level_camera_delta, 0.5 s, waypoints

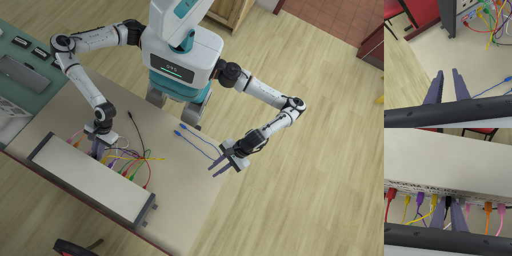R -266 1124 301, -24 87 -43, -88 0 48, 14. L 240 1071 240, -42 86 -29, -56 0 83, 24. Base. Camera 2099, 13 92 37, 99 -13 0

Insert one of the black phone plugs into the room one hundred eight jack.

R500499499499500500510 L500500500 B500500500
